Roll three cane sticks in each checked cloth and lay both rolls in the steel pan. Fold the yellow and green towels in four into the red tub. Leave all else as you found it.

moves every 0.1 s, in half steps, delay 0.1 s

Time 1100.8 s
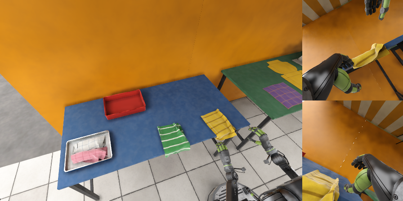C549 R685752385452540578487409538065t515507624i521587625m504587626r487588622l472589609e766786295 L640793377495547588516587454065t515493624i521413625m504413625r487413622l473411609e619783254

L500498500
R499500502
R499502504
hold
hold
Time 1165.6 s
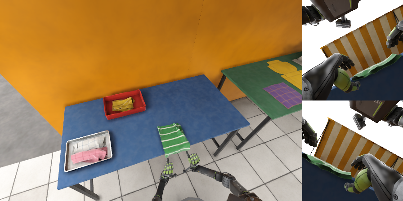C549 R575799365457431558522429433058t515510624i521583626m504583625r487585622l472586609e647816319 L531800351500431572478570567053t515487624i521420625m504420625r487419622l472417609e505815271

R497494501 L499494502
R496492505 L498492506
R496490505 L497490507501500498500
R496490505 L497490507
R496488505 L498490506
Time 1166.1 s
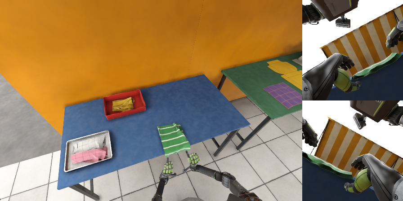C549 R575798366457431558522429433058t515510624i521583626m504583625r487585622l472586609e646815319 L531799352500431572478571567053t515487624i521420625m504420625r487419622l472417609e505815272

R496488505 L498490506
R496488505499498502500 L498490506
R497488503 L496490505
R497490503 L496490505
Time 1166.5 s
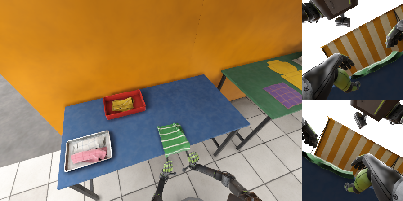C549 R574796367457431558522429433058t515510624i521583626m504583625r487585622l472586609e645815320 L530798354500431572478571567053t515487624i521420625m504420625r487419622l472417609e505814273

R496490505 L498488506
R496490505 L498488506
R497488503 L499490504
R499488504 L499490504
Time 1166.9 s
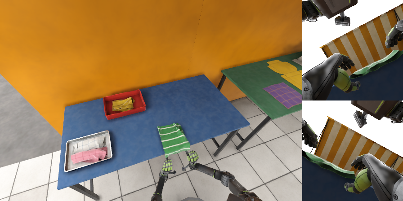C549 R573794368457431558523429433058t515510624i521583626m504583625r487585622l472586609e645814321 L529796355500431572478571567053t515487624i521420625m504420625r487419622l472417609e504813274

R499488504 L499488504
R499488504 L499488504
R497488501 L499488504
R497488501 L499486502
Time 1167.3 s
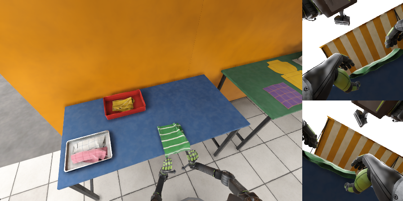C549 R572792370457431558523429433058t515510624i521583626m504583625r487585622l472586609e645813322 L529794356500431572478571567053t515487624i521420625m504420625r487419622l472417609e503812275

R500488500 L500486500
R500486500 L500488500
R500486500 L500488500
R500486500 L500486500
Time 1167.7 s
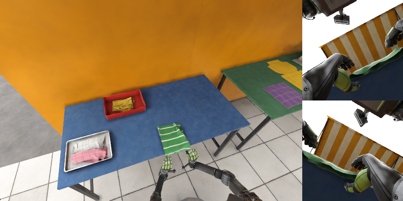C549 R572789370457431558523429433058t515510624i521583626m504583625r487585622l472586609e646813323 L528791357500431572478571567053t515487624i521420625m504420625r487419622l472417609e502812274

R501488498 L500486500
R501488498 L500486500
R500486500 L500486500
R500486500 L500486500
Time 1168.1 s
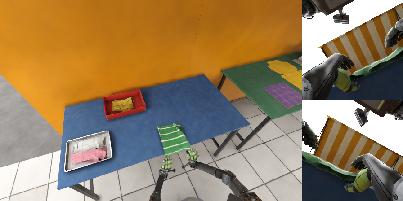C549 R572787370457431558523429433058t515510624i521583626m504583625r487585622l472586609e647812323 L528789357500431572478571567053t515487624i521420625m504420625r487419622l472417609e501811274

R503486499 L501486498
R503486499 L501486498
R501488498502500501500 L501490498
L498494499500498500500
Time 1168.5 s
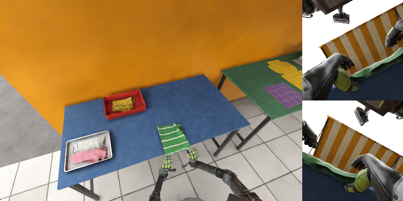C549 R572785370457431558523429433058t515510624i521583626m504583625r487585622l472586609e648812324 L528786357500431572478571567053t515487624i521420625m504420625r487419622l472417609e500811274

hold
L501498498
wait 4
L501498498
L501498496
hold
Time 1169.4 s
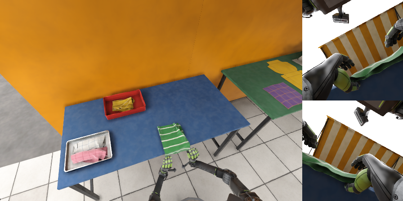C549 R572784370457431558523430433058t515510624i521583626m504583625r487585622l472586609e648811324 L528786357499431572478571567053t515487624i521420625m504420625r487419622l472417609e500811274

hold
hold
R501500498t500506500i500495500m500495500r500495500l500494500 Lt500495500i500505500m500505500r500505500l500505500
L501500498
R501500498m500495500r500495499l500495500 Lt500495500i500505500m500505500r500505500l500505500
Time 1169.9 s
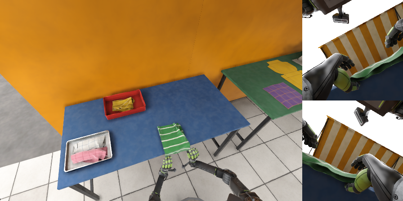C549 R572784370457431558523430433051t515514624i521580626m504580625r487581622l472581609e648811324 L528786357499431572478571567046t515484624i521423625m504423625r487423622l472421609e500811274

R501500498t500504500i500495500m500495500r500495499l500495500 L501502496t500496500i500505500m500505500r500505500l500505500
Rt500504500i500495500m500495500r500495500l500494500 L501502496499502502500t500496500i500504500m500505500r500505500l500505500
R499500497i500494500m500495500r500495500 Li500504500m500505500r500505500l500505500
R499500497t500503500i500494500m500495500r500495500l500495500 L501498496t500497500i500504500m500505500r500505500l500505500
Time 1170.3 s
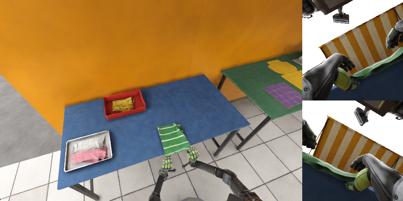C549 R572785370457431558523430433042t515518624i521575626m504575625r487576622l472576609e648812324 L528787357500431573478571567037t515480624i521428625m504428625r488428622l472426609e500811273

R501500496498502499500t500503500i500494500m500495500r500495500l500495500 L501500496t500497500i500504500m500505500r500505500l500505500
R501500496t500503500i500494500m500495500r500495500l500495500 L501502496t500497500i500504500m500505500r500505500l500505500
R503502499500500500500t500504500i500494500m500495500r500495500l500495500 L503502497t500496500i500504500m500505500r500505500l500505500
R501502498i500494500m500495500r500495500l500495500 L503502497t500496500i500504500m500505500r500505500l500505500
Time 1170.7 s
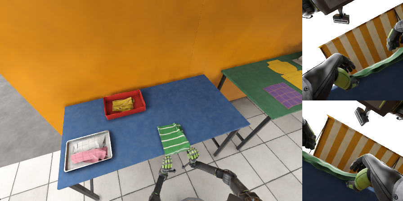C549 R572785370457431559522429433031t516522624i521567626m504568625r487569621l472569609e648812323 L529787356500431573478571567028t515476624i521433625m504435625r488434622l472432609e499811273

R501500498t499504500i500494500m500495500r500495500l500495500 L501502496t500496500i500504500m500505500r500505500l500505500
R501500498t499504500i500494500m500495500r500495500l500495500 Lt500496500i500504500m500505500r500505500l500505500
R501502498t500504500i500494500m500495500r500495500l501495500 L501500496t500496500i500504500m500505500r500505500l500505500
Rt500504500i500494500m500495500r500495500l501495500 Lt500496500i500505500m500505500r500505500l500505500
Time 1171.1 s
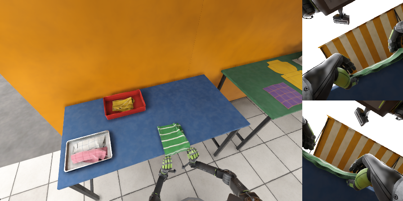C549 R572786370457431559522429433021t515525624i521561626m504563625r487564621l472564609e648812323 L529788356500431573478571567019t515472624i521437625m504440625r488440622l472438609e500811273

R501500496t500504500i500493500m500495500r500495500l500495500 L501500498t499496500i500505500m500505500r500505500l500505500
R501500496t500504500i500493500m500495500r500495500l500495500 L501500498t499496500i500505500m500505500r500505500l501505500
R501500498t500505500i500493499m500495500r500495500l500495500 Lt500496500i500505500m500505500r500505500l501505500
Rt500505500i500492498m500494500r500495500l500495500 Lt500495500i500505500m500505500r500505500l500505500
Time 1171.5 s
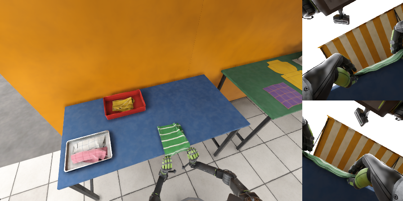C549 R572786369457431559522429433010t515530624i521553626m504557626r487558622l472558609e648812323 L529788356500431573478571567008t515468624i521443625m504446625r487446622l472444609e500811273

R501500498t500505500m500494500r500495500l500495500 L501500498t500495500i500505500m500505500r500505500l500505500
Rt500505500m500494500r500495500l500495500 Lt500495500i500505500m500505500r500505500l500505500
Rt500506500m500494499r500495500l500495500 L501498498t500495500i500506499
Rt500507499r500495500 Lt500493500i500507498
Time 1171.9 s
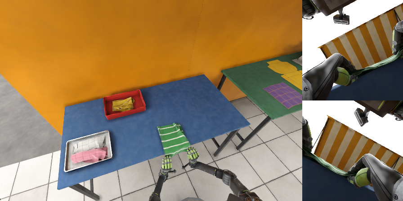C549 R572787369457431559522429433001t515533625i521549625m504551626r487552622l472552609e648812323 L529789356500431573478571567001t515465625i521447626m504450626r487452622l472450609e500811273

Rt500508499r500496500 Lt500496499i500503499
Rt501516495i499493497m501495498 Lt502482494i499510496m501507496
Rt503528489i498485494m501491496 Lt503469487i497517493m501511494
Rt505538481i497479490m502488494 Lt505461480i497522490m501513493
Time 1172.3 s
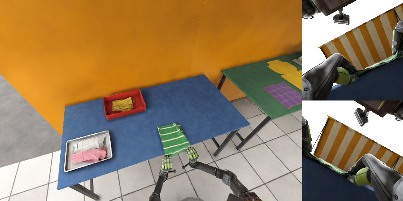C549 R572787369457431559522429433000t515535625i521550625m504549626r487547622l472549609e647812323 L529789356500431573478571567000t515465625i522449626m504450627r487453622l472451609e500811273

hold
Rt504537481 Lt505461480
Li496521490
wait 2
R501494496493500497500 L502494494493500497500
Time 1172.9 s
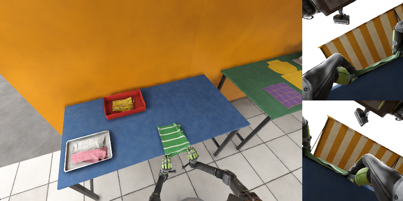C549 R572787369457431559522429433000t516536625i522549625m502547626r487547622l472549609e647812323 L529789356500431573478571567000t514464625i522450626m506450627r487453622l472451609e500811273

R502490494485500494500 L503488493485500494500
R503486493483500493500 L504486491481500493500
R503484493483500493500 L503484493481500495500
R502484494481500495500 L503482493481500495500
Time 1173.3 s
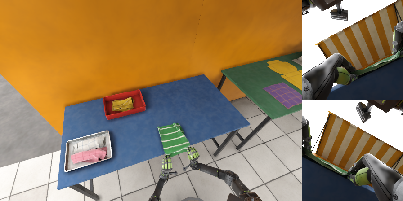C549 R572785369455438564520423440000t516537625i522549625m502547626r487547622l472549609e653813321 L529787355498438579481577560000t514464625i522450626m506450627r487453622l472451609e496812268

R502482494481500495500 L503480493483500493500
R502480494483498493500 L503480493483498493500
R502478494483500493500 L503478493481498495500
R502476494479500494500 L501474492479500494500
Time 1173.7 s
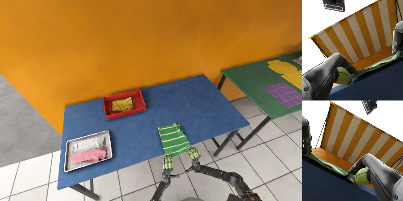C549 R572782368452451573515413452000t516537625i522550625m502547626r487547622l472549609e661813319 L530783354494452587485587547000t514463625i522450626m506450627r487453622l472451609e491812260

R503474493475500492500i496479489 L500472494475500492500
R505470493475500492500 L500470494476500491500
R504468495475500492500 L503468493476500491500
R503466497474500490500e520506482 L502466494475500492500
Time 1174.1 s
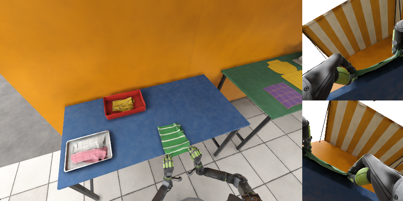C549 R572777367450469581510405469000t516537625i522550626m502547626r487547622l472549609e668813316 L530778353492469595490595530000t514463625i522450626m506450627r487453622l472451609e487811254

R501466496474500490500 L501466496475500492500
R501468496475500492500 L501466498475500492500
R500470500477500493500 L498468499475500492500
R499472504477500493500 L497470501477500493500m499514492
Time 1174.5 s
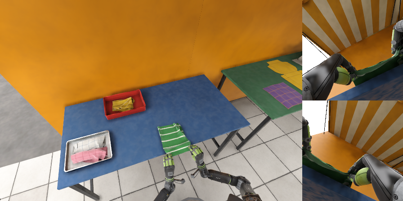C549 R573771367448486585504401486000t516537625i522550626m502547626r487547622l472549609e670814313 L530773353490486599496599514000t514463625i522450626m506450627r487453622l472451609e485810251

R500470506477500493500 L498470506478500491500
R500470506477500493500 L497470507478500491500
R497468507477500493500 L499470508477500493500
R496468511475500492500 L496468511475500492500
